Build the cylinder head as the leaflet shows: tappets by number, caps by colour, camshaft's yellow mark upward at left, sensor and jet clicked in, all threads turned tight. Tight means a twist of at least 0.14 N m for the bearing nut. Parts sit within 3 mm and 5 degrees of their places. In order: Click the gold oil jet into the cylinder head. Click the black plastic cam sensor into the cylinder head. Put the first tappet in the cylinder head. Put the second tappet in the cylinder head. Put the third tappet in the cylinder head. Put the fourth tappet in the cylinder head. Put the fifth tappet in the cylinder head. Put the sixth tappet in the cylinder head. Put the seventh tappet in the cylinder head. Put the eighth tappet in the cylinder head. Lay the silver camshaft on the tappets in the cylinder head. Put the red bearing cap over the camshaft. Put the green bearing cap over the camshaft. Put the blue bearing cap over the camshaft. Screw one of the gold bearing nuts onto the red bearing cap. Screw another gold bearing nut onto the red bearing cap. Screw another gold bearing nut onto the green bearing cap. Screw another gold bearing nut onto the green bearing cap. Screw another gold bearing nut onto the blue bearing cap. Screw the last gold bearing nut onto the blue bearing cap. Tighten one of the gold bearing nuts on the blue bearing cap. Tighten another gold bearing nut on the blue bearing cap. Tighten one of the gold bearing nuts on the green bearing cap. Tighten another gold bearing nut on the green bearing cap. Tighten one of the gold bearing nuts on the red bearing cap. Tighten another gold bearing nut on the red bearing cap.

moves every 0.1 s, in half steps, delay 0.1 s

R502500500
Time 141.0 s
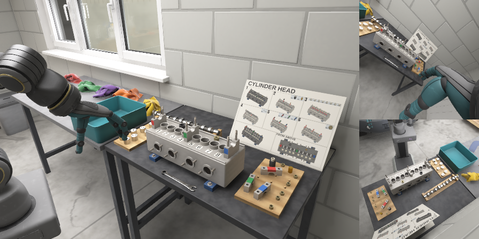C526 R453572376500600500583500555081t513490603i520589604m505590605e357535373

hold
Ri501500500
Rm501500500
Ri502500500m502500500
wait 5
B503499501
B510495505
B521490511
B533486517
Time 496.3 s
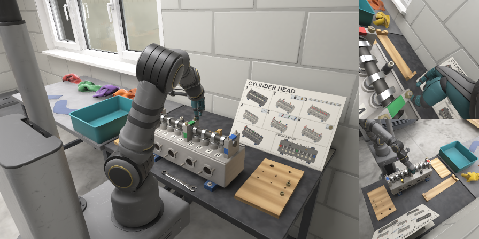C526 R513611486500600500543500590013t508522604i513558605m505536562e488536390

R486500505t505497501
R486500507t506498501
R491500511t507500500
R495500512t508503500
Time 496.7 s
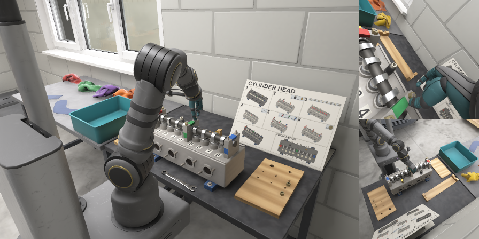C526 R510611487500600500543500590019t512515605i513558605m505536562e487535391

R503498514500498500500t505505500
R507498514t502507499
R513500511t500507499
R517500507t498506499
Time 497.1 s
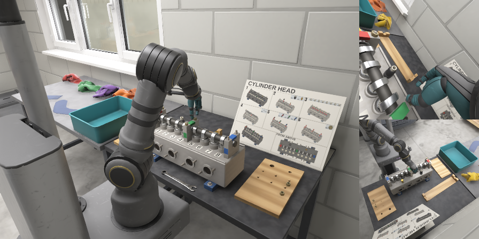C526 R511611489500600499542500591016t518519605i513558605m505536562e489536392

R518500501t496505499
R518500497t494503500
R517500491t491503500
R515500487t489503499
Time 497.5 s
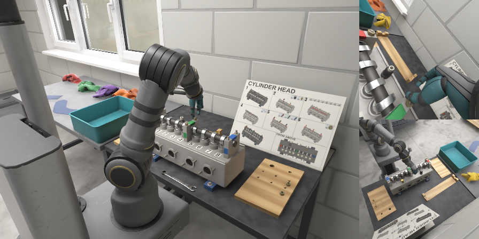C526 R512611489500600500542500591013t522521604i513558605m505536562e490536392

Rt487502499
R504500500500500500500
Rt484499500
Rt482499500
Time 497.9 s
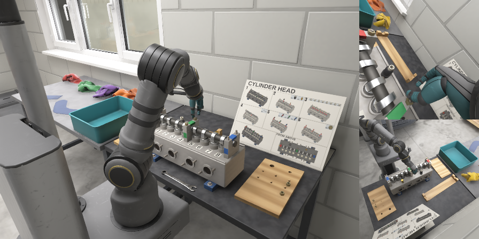C526 R512611489500600500542500591012t520523604i513558605m505536562e489536392

Rt481500499
Rt481500498
R512498495t480499498i500501500
R514488495t479495497i500504500
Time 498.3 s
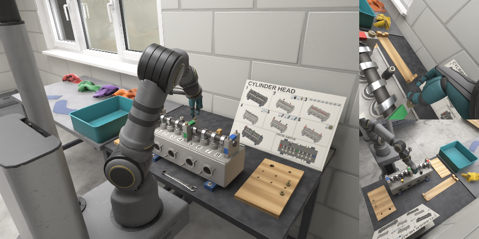C526 R511611490500600500542500591012t518522605i513558605m505536562e489536392

R516472493t479494497i500504500
R534464473500506500500t478493497
R558466450500514500500t477495496
R567480435500524500500t500497500
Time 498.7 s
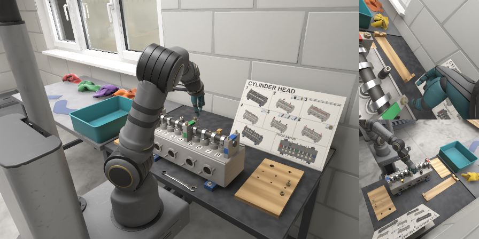C526 R515606487500600500545500589020t500517603i513562605m505536562e489536390

R567490433498534500500t512500502
R567496435498542500500t515501503
R568500437498544500500
R566500437500544500500t505501501e469492494
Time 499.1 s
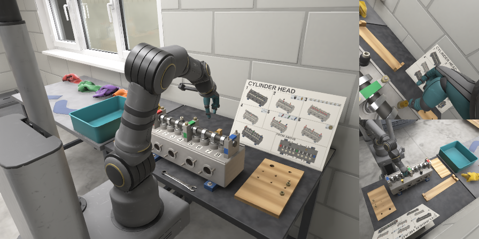C526 R527604475499600500563500578022t510515604i513562605m505536562e484534384

R566500437500544500500e474494498
R566500437500546500500e476494502
R566500437500546500500e477494510
R566500439500546498500e479494516
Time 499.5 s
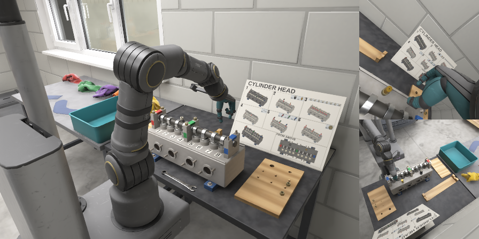C526 R540604462499600500584500554021t513516605i513562605m505536562e478533384

R566500437498544498500
R566500439498544500500
R566500439498544500500
R564498439500546500500
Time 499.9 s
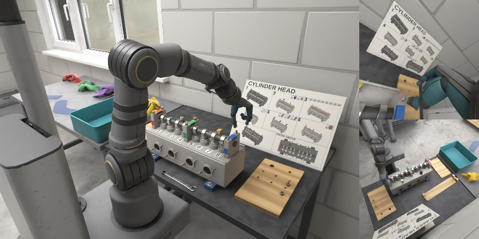C526 R552604451499600500596501528021t513516605i513562605m505536562e475532389

R564500437500546498500
R566504437500546498500
R566510439500544498500
R564518439500544500500
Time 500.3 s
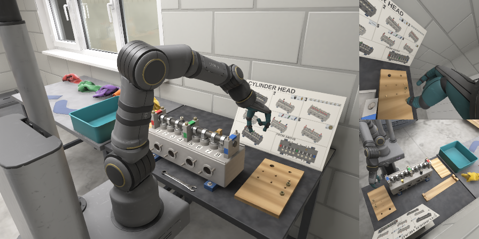C526 R562605441500600500600500503021t513516605i513562605m505536562e480533387

R562526441498544500500
R556538446498544500500
R552548450498544500500
R545560457500546500500
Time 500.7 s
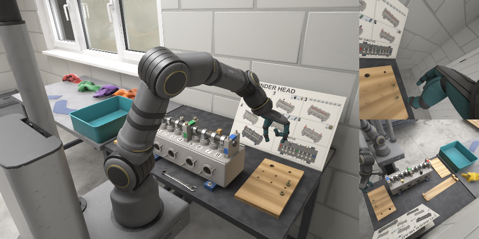C526 R574611429499600500596501472021t513516605i513562605m505536562e493538384

R539570463500546498500e568542497
R530578472500544498500e572550497
R522582478500544498500e574560493
R515590487500544500500e574566499
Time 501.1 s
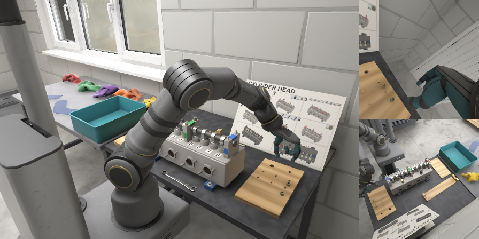C526 R580623424500600500586501449021t513516605i513562605m505536562e503544384

R509598491500544500500e574576501
R506598496500534500500e563572505
R502590498500524500500e550566504
R500568502e534550499
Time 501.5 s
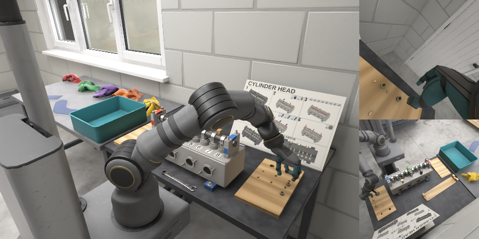C526 R581640422499600500571501430021t513516605i513562605m505536562e516557384

R498546500e524536496
R500526500e512520495
R500514500e506510498
hold
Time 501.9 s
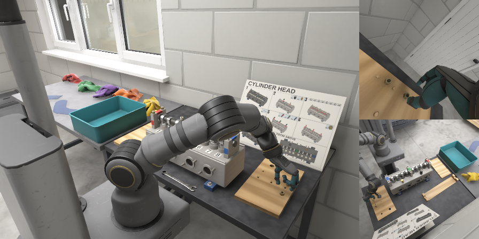C526 R581649422499600500569501427021t513516605i513562605m505536562e521564384

R500502500
R500500500
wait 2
R496510502500502500500t500505500i500495500
R494522502500504500500
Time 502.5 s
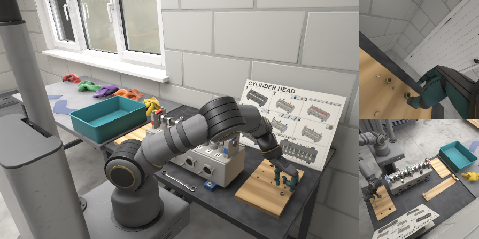C526 R581650422500600500569501427019t513517605i513561605m505536562e521565384

R492530503500506500500t500506500i500495500
R494530502500506500500t500505500i500495500
R496526500t500505500i500495500
R500518500t500505500i500495500
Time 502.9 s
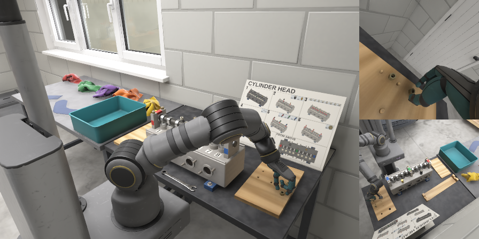C526 R580655423499600500566501425011t513523605i513556605m505536562e522567385

R500510500t500505500i501494500
Rt500505500i501494500
R500500500t500505500i501494500
Rt500502499i500497499
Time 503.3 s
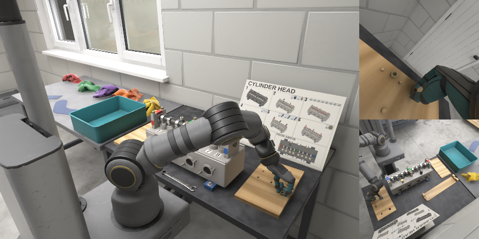C526 R580656422500600500566501425003t513528605i513551606m505536562e523568385

Rt500506497i501493497m500500499
Rt501510496i502490496m500500497
Rt501512496i502490496
R500496500m500500497
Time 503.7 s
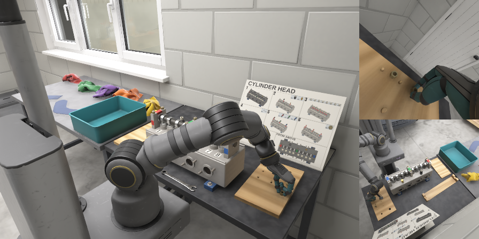C526 R580656423499600500566501425002t513528604i514549605m505536560e523569385

R500484500t501511497m500500497
R498468502500498500500
R489448511500488500500m500500497
R477436520500476500500
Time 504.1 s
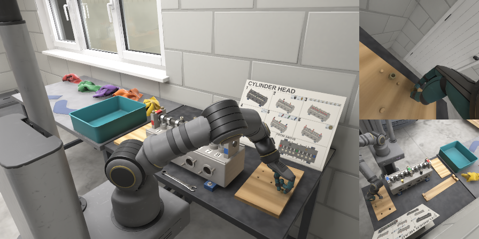C526 R579652423499600500568501426002t513529604i514549605m505536557e521566384

R470434526500464500500
R466442529500458500500m500500498
R466450531500454500500
R466452531500454500500
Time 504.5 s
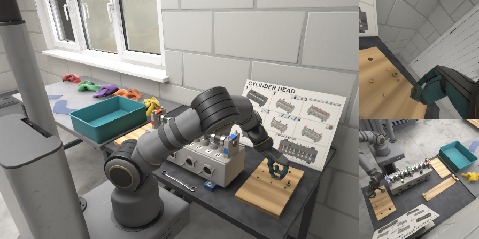C526 R574642427500600500582500442002t513529604i514549605m505536555e517558381

R466452531500454500500t502510497m500501498
R466452531500454500500
R466452531500454500500
R466452531500454500500
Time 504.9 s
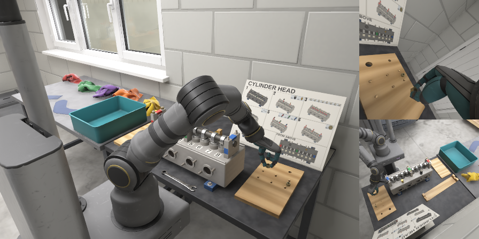C526 R567632434500600500596500472002t513529604i514549605m506537553e508549377

R466452529500454502500
R466452531500454502500
R466452531500454500500
R466452531500454500500
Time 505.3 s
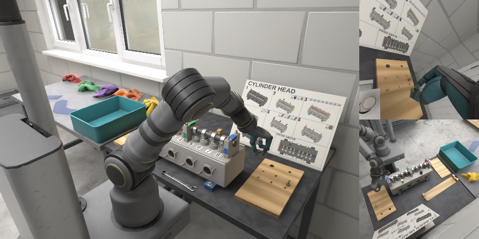C526 R561623439500600500600500501002t514529604i514549605m506537553e501545373

R466452529500454500500
R466452529500454502500
R466452531500454502500
R466452531500454502500
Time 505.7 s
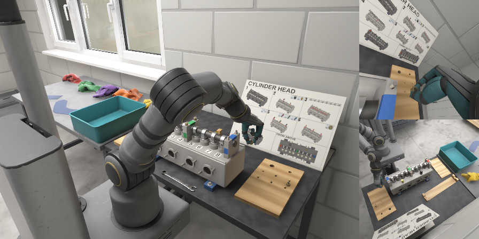C526 R554614444500600500596500530002t514529604i514549605m506537553e498544367

R468452530500454500500e509524463
R466454531500456500500
R464456533500460500500
R464462533500466500500
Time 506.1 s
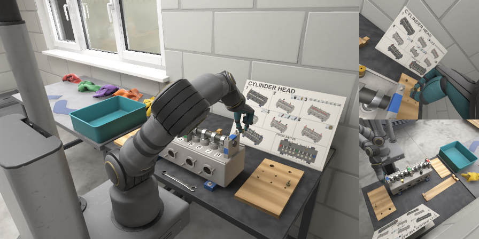C526 R549607449500600499585500552002t514529604i514549605m506537553e499547362

R474482524500478502500
R487506513500488502500
R496516504
R500514502
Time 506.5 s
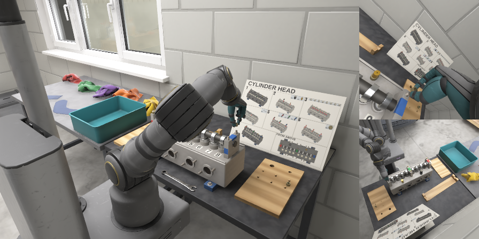C526 R545605453500600499577501563002t514529604i514549605m506537553e500549361

R502508500
hold
hold
hold
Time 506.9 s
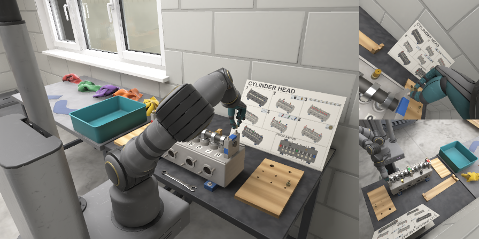C526 R545606453500600500577501563002t514529604i514549605m506537553e501549361

R500502500
R502504500
R504506498
R504508498
R502510498
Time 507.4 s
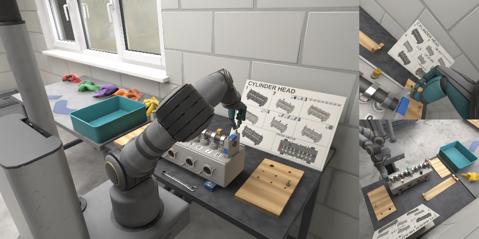C526 R545607453500600500577500563002t514529604i514549605m506537553e501549361

R502510498
R502510500e504504498
R502508500e504506498
R500508500e504504498
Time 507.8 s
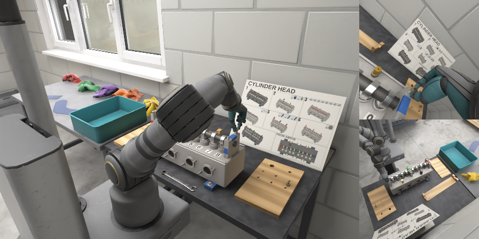C526 R545609452500600500577501563002t514529604i514549605m506537553e501550361

R500508500
R500508500
R500506502
R500506500
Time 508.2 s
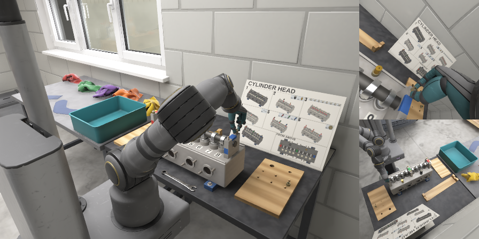C526 R545610452500600500577501563002t514529604i514550605m506537553e501550361

hold
R502506500
R500500502
hold
hold
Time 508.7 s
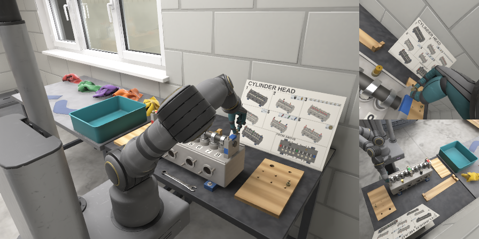C526 R545610452500600500577500563002t513529604i514550605m506537553e501550361

R500500500
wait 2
Rt501505499i500495499
Rt500499500i500499500
Ri500501500
Rt500498500i500501500
Rt500498500i500502500
R502500502t500497500i500502500
R509496513t500495500i500506500m500500503
R514494525t500495500i500505500m500499504
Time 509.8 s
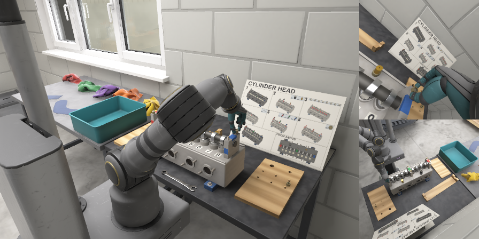C526 R545610452500600500577501563007t513526604i513553606m506537553e501550361

R514494527m500500506
R510498521i499501500m500500505
R509500515m500500505
R513500511t501507499m500500502
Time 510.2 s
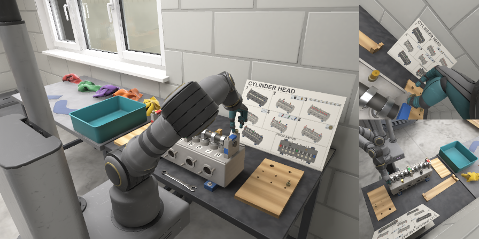C526 R547610456500600499577501563020t513515605i513558606m506537559e503549365

R517500507t500509499m500500502
R518500501t498510499
R518500495500498500500t496510498
R517500489t495508498
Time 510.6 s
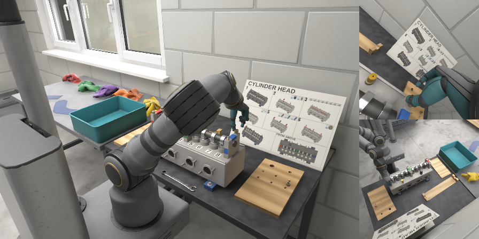C526 R549610458500600500577501563014t518520605i513558606m506537562e504550366

Rt493504499
R507500489t492501500
R500500494t496498500
R498500494t500496501
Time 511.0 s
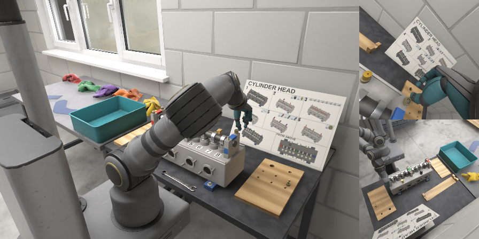C526 R551610456500600499577501564009t511526603i513558606m506537562e504551365

Rt502495501
R500500494t502493502
R495500492t502492502
R491500491t502491502
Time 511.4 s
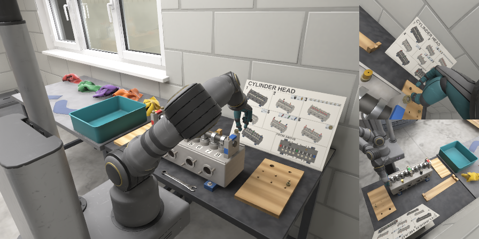C526 R551610455500600499577501564008t511527604i513558606m506537562e504551364

R487500493t503490502
R486500497t503490501
R484500503t504490501
R484500507t505492501
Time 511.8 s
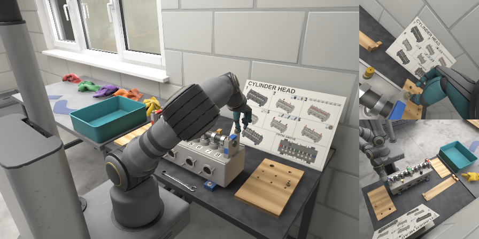C526 R549610454500600499577501564014t510520605i513558606m506537562e503550363

R489500511t506496500
R493500513t505500500e504502506
R499500514t500504500
R501500512t498506500
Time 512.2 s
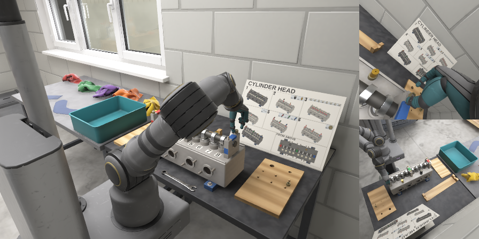C526 R547610456500600499577501564020t516515605i513558606m506537562e503550364

R507500512t497506500
R513500509500498500500t497507499
R516500505t496506499
R518500501t496507499
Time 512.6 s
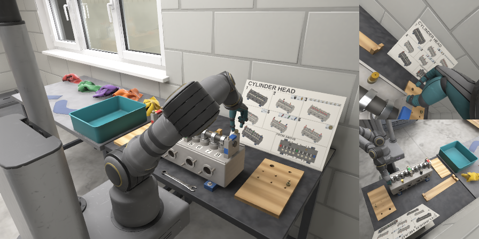C526 R548610458499600499577501564018t516517605i513558606m506537562e504550366

R518500495t494507498
R517502489t493506498
R511502487t491503499
R507500487
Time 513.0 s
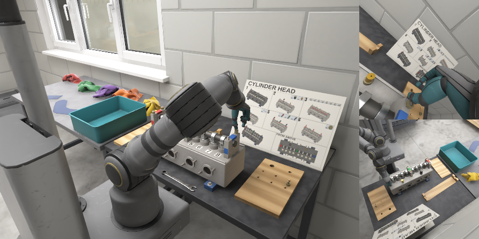C526 R550610457500600500577501564009t514526603i513558606m506537562e505551365

R500500494t495497500
R500500496t501496501
R500500496t503496501
R500500494t504496501
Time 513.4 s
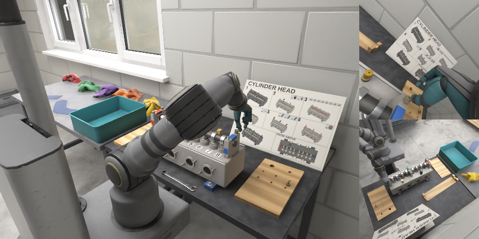C526 R550610456500600499576501565010t509525603i513558606m506537562e505551365

R495500492t504495501
R491500491t504494501
R487500493t504493502
R486500497t504492502
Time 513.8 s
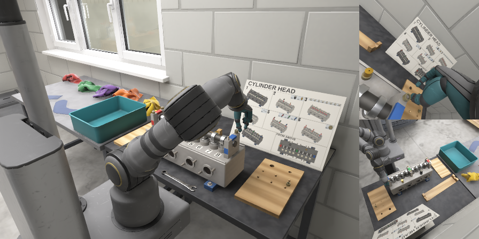C526 R550610454500600499576501564009t511525603i513558606m506537562e504551363

R484502503t505491502
R484500507t506493501
R489500513
R493500515
